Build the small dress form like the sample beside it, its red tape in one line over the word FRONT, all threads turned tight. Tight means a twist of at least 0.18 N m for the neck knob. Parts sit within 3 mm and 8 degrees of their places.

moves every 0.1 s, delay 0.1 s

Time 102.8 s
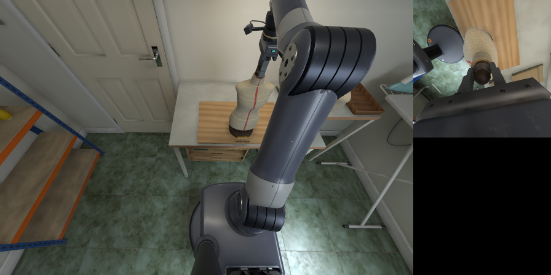C558 R556595389500600500529500596037e544535305

R502499499500560500500
R501499499500560500500
R501499499500559500500
R501499499500555500500
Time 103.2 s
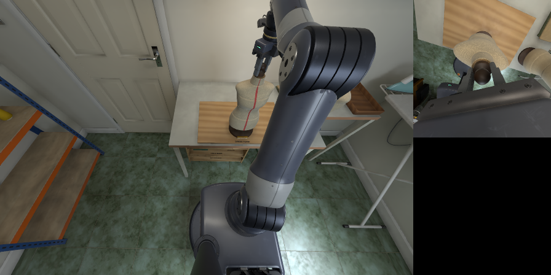C558 R556595389500600500588500547037e544535305

R501499499500534500500
R501499499500512500500
hold
hold
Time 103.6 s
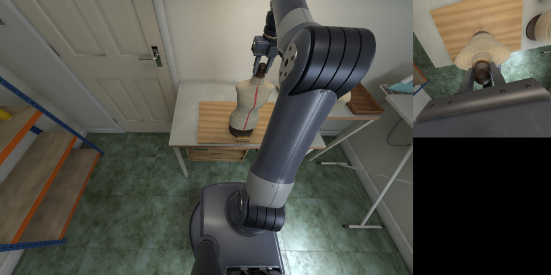C558 R556595389500600500600500507037e544535305

R501499499500477500513
R501499499500454500500
R500500498500446500500
R500500498500445500500
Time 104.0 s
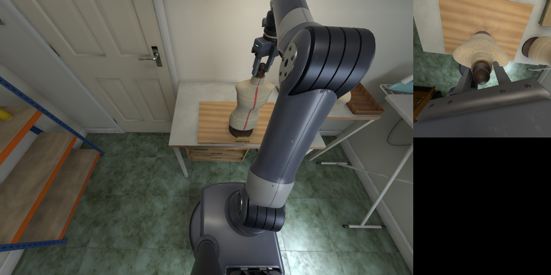C558 R556595389500600500582500557050e544535305

R500499499501444500500
R500499500501444500500
R500500499500445500500
R500500499500445500500
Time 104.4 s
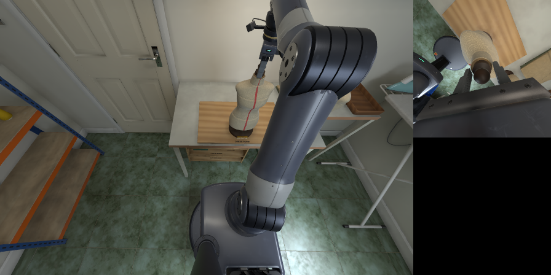C558 R556595389500600500511500599050e544535305

R501499499500445500500
R501499499500445500500
R500500499500445500500
R500500499500444500500
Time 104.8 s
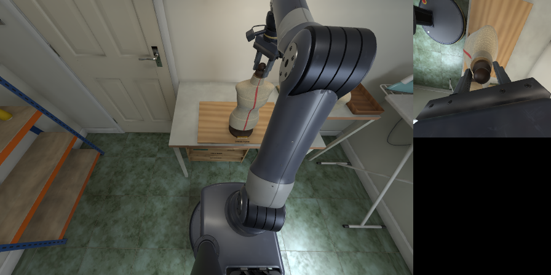C558 R556595389500600500443500582050e544535305

R500499499500444500500
R501499499500445500500
R501499499500445500500
R500499499500444500500
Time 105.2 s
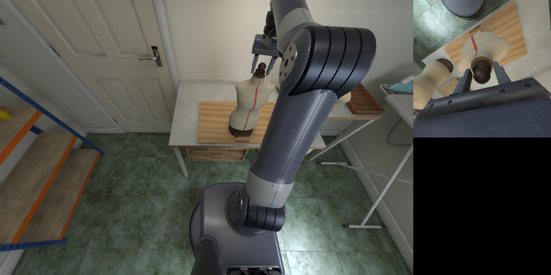C558 R556595389500600500401500512050e544535305

R500499499500444500500
R500500499500445500500
R501500499500445500500
R501500499501445500500
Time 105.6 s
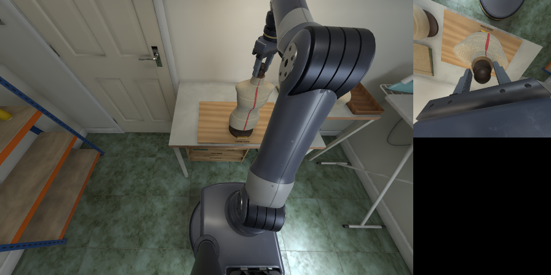C558 R556595389500600500432500427050e544535306

R500499499501445500500
R500499499500444500500
R500499499500444500500
R501500499500445500500
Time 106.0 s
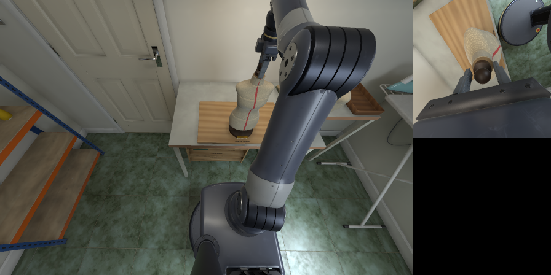C558 R556595389500600500509500400050e544535305

R501499499501445500500
R500499499501445500500
R500499498500444500500
R500500499500449499500
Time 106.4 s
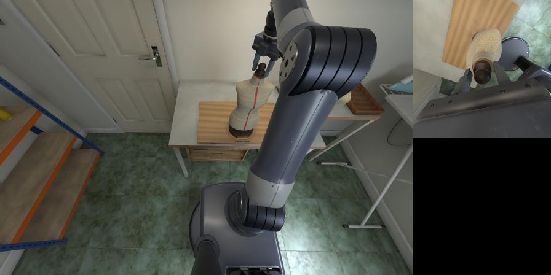C558 R556595389500600500580500440050e544535305

R500500499500468500500
R500499499500489500500
hold
hold
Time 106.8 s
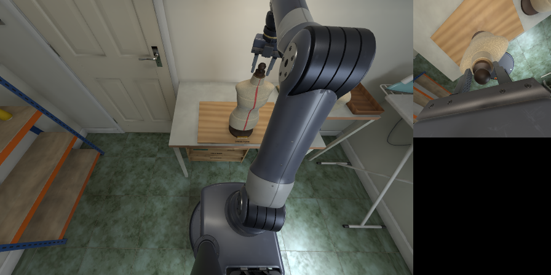C558 R556595389500600500594500465050e544535305

R501500499500523500460
R501500499500547500460
R500499499500555500460
R500499499500555500490
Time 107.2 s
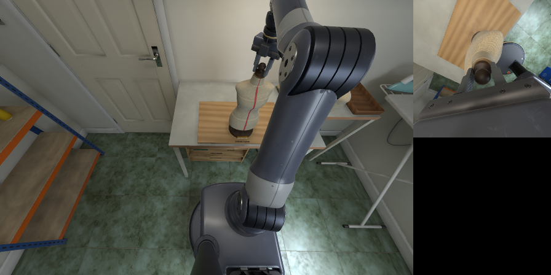C558 R556595389500600500569500428039e544535305

R500499499501555500490
R500499499501555500490
R500499499500555500490
R500499500500555500500
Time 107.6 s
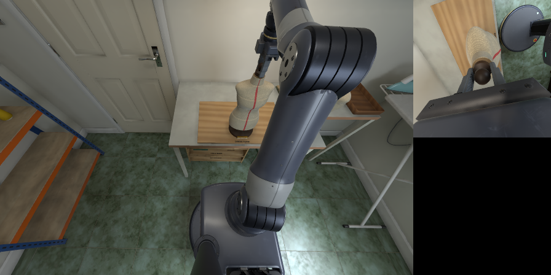C558 R556595389500600500483500402038e544535305

R500499500500555500500
R500499500501556500500
R500499500501556500500
R500499500500555500500
